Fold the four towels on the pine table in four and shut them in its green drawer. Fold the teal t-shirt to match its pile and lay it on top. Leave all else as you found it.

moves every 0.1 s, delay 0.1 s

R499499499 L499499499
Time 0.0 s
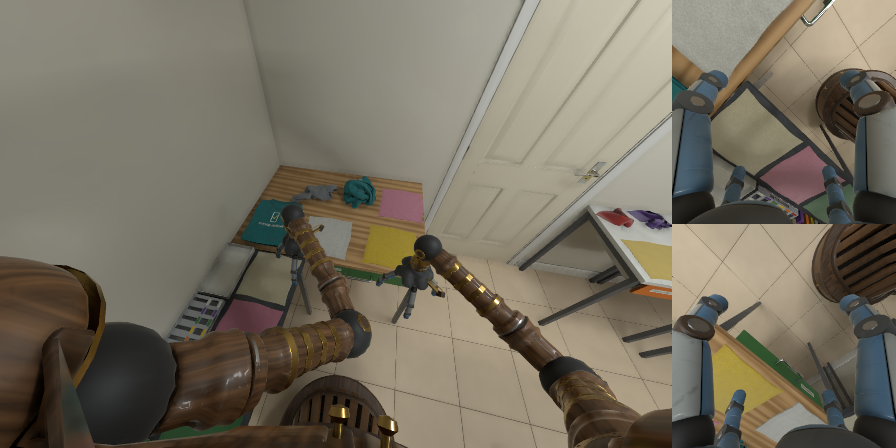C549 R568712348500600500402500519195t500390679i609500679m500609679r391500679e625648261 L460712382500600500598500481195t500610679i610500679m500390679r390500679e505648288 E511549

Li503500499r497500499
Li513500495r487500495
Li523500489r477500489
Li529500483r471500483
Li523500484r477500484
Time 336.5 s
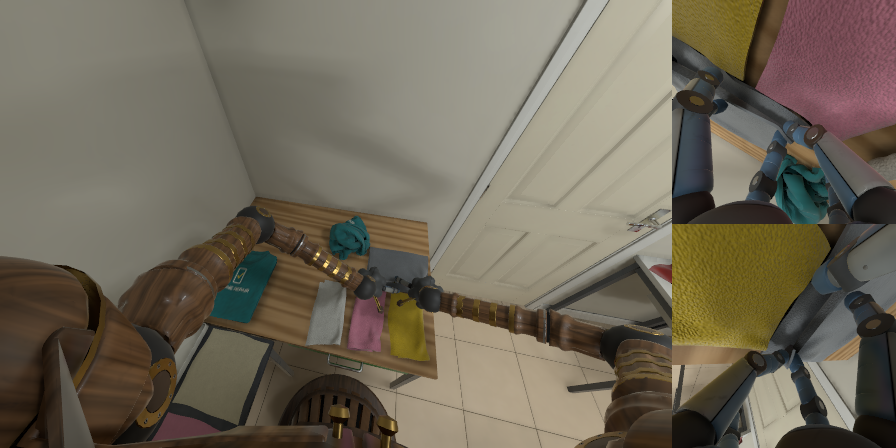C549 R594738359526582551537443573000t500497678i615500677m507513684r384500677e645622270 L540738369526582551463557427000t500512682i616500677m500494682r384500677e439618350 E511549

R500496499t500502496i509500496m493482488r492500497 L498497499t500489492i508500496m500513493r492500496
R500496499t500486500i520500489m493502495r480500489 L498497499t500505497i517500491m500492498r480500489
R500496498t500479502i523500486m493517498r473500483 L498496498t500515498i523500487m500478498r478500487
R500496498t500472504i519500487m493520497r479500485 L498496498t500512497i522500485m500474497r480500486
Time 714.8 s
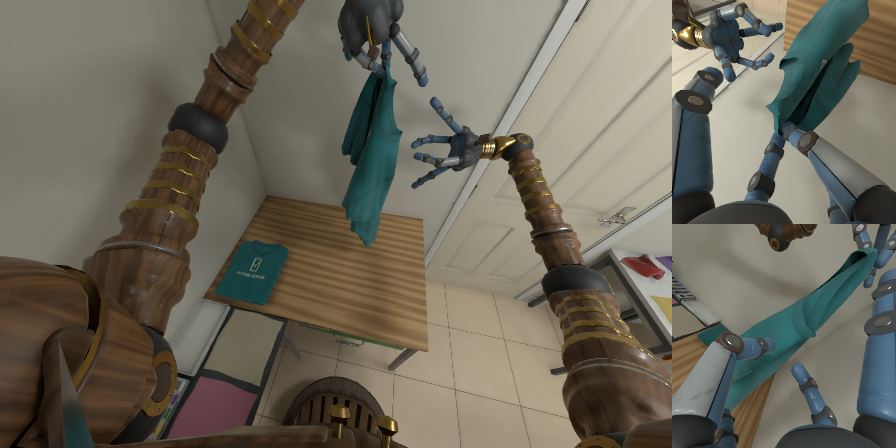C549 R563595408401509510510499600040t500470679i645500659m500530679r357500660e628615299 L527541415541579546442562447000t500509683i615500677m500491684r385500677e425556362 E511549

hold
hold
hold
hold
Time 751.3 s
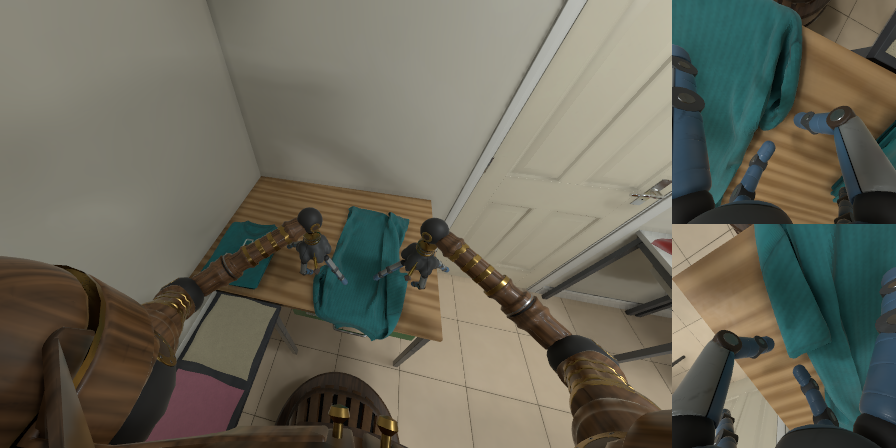C549 R573704357500600500494501600046t500467679i646500657m500533679r357500660e628642270 L477705369500600500447500415046t500533679i644500659m500467679r354500657e393649309 E511549

R495513503500516500500 L502513498501486500500
R496513504501517500500e488510500 L502513498501486500500
R496513503501516500500 L502513497500487500500
R497512502501513500500 L501512498500489500500
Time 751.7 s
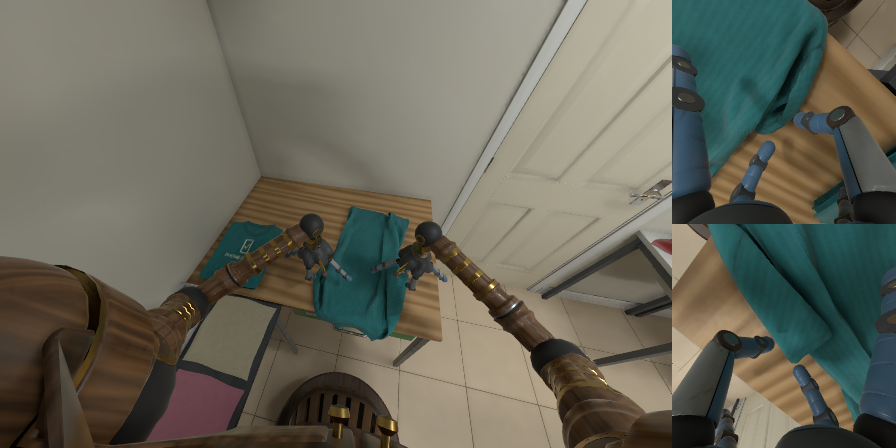C549 R571711359500600499520501598046t500467679i646500657m500533679r357500660e623647270 L478711369500600500466500406046t500533679i644500659m500467679r354500657e396654304 E511549

R497512501501510500500 L501512498500492500500
R499512501 L501512498500495500500
R499513500 L500513499
R500513499 L500513499501500500500
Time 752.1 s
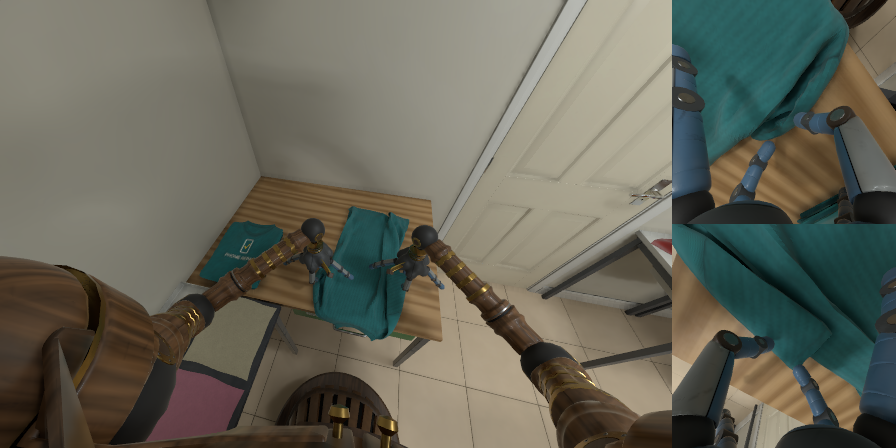C549 R570717360500600500532500595046t500467679i646500657m500533679r357500660e619650269 L479717368500600499477500403046t500533679i644500659m500467679r354500657e399657302 E511549

R500512499 L500512499
R499509499500500500500 L500509499
R499506499 L500507499
R500503499
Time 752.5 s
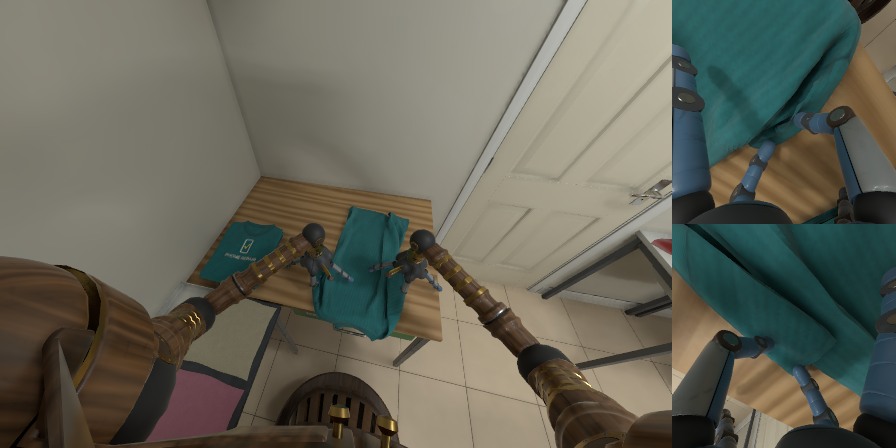C549 R570722360500600500532500595046t500467679i646500657m500533679r357500660e618651268 L478722368500600500477500403046t500533679i644500659m500467679r354500657e399657300 E511549

hold
hold
hold
Lt500494500m500504500
Rm499500501
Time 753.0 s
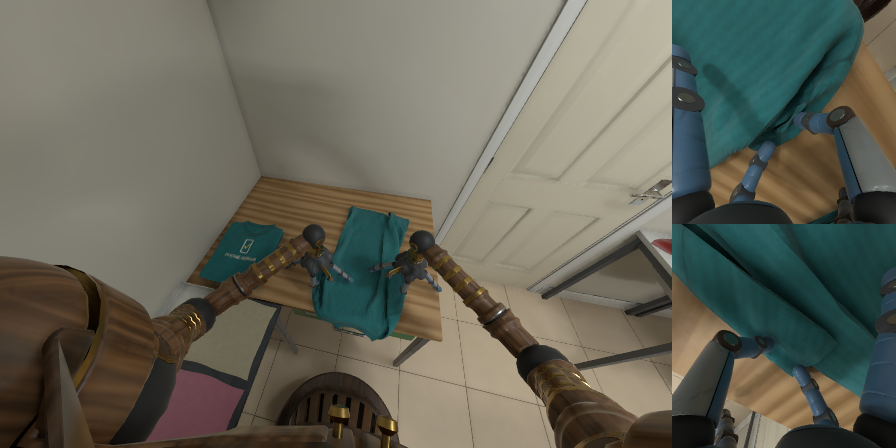C549 R570722360500600500532500595046t500467679i646500657m500533678r357500660e618651268 L479722368500600500476500403045t500532679i644500659m500467679r354500657e399658300 E511549

hold
Lm500503500
hold
hold
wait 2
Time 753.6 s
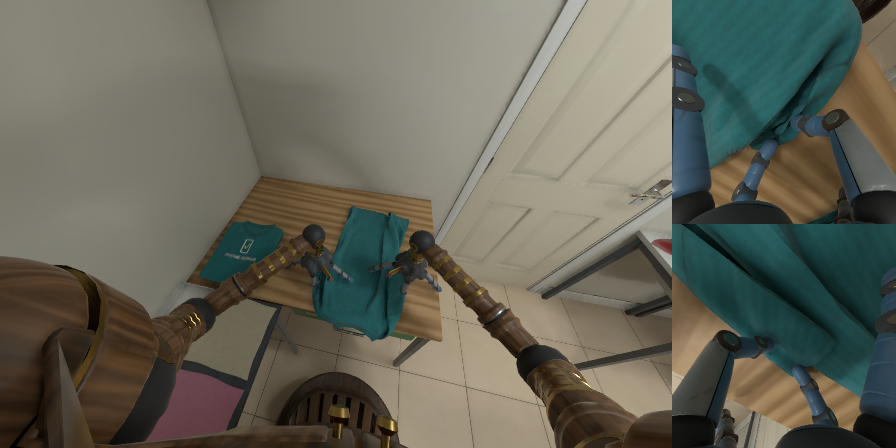C549 R570722360500600500532500595046t500467679i646500657m500532679r357500660e618651268 L479722368500600500476500403035t500527679i644500659m500472679r354500657e399658300 E511549

Rt500499501
hold
Rm500501501
hold
Rt500506499m500496500
Rm500495500
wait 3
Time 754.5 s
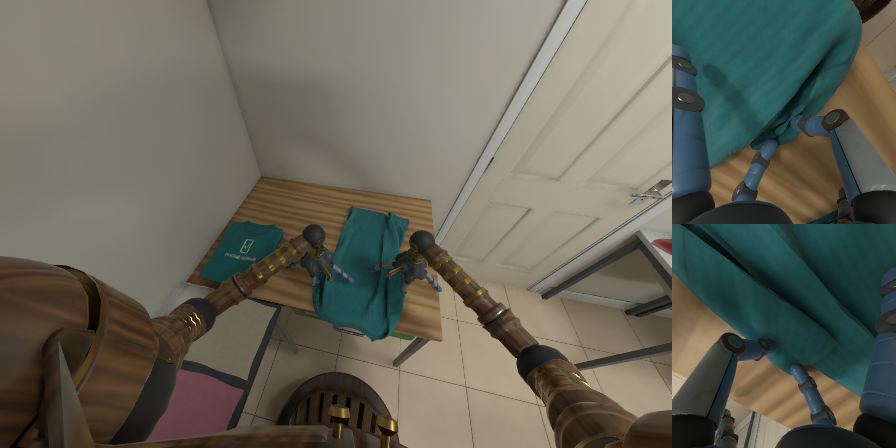C549 R570722360500600500532500595035t500473679i646500657m500527679r357500660e618651268 L479722368500600500476500403035t500527679i644500659m500472679r354500657e399658300 E511549

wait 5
Lt500495501m500504500
hold
Lt500494500m500504500
Lm500504500
Lm500504500
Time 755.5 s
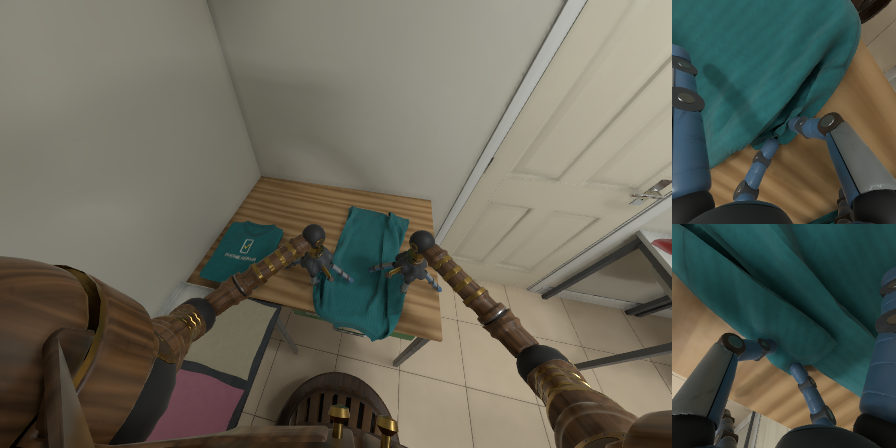C549 R570722360500600500532500595035t500473679i646500657m500527679r357500660e618651268 L479722368500600500476500403026t500521679i644500659m500476679r354500657e399658300 E511549

Lt500499500m500504500
hold
hold
hold
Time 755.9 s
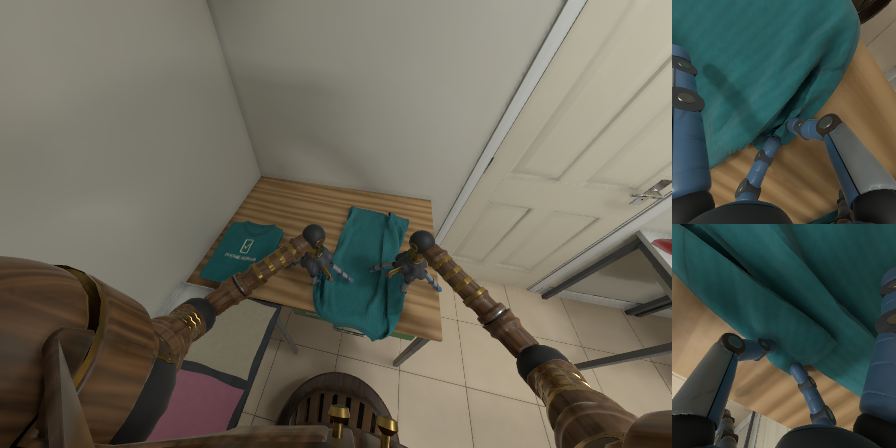C549 R570722360500600500532500595035t500473679i646500657m500527679r357500660e618651268 L479722368500600500476500403021t500520679i644500659m500480679r354500657e399658300 E511549

Rt500505501m500496500
hold
Rt500506500m500496500
Rt500504499m500496500
Rm500496500
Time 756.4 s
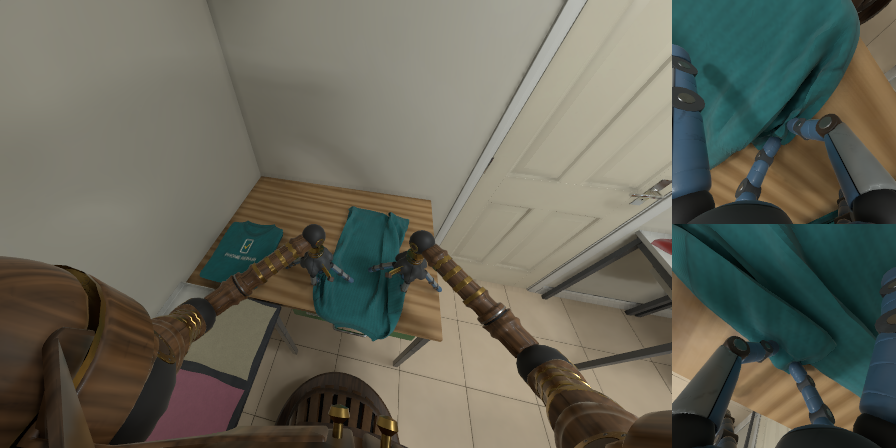C549 R570722360500600500532500595026t500478679i646500657m500523679r357500660e618651268 L479722368500600500476500403021t500520679i644500659m500480679r354500657e399658300 E511549

Rt500502500
hold
hold
hold
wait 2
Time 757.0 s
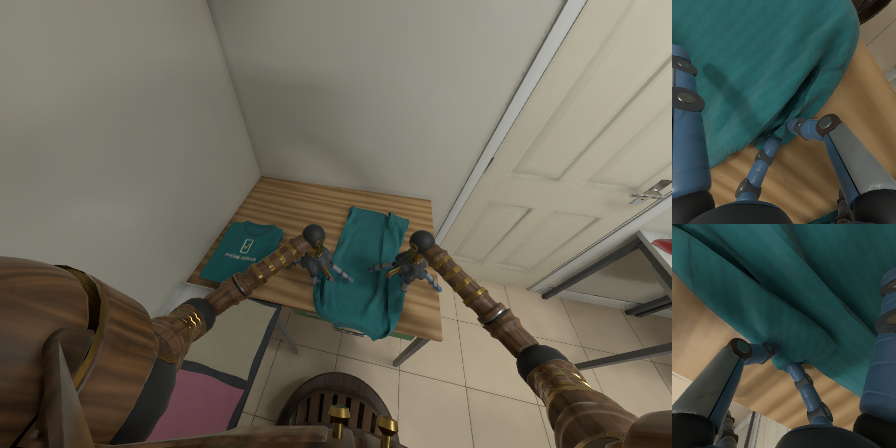C549 R570722360500600500532500595020t500480679i646500657m500520679r357500660e618651268 L479722368500600500476500403021t500520679i644500659m500480679r354500657e399658300 E511549

Lt500494500m500504500
hold
Lt500494500m500504500
Lt500496500m500504500
Lm500504500
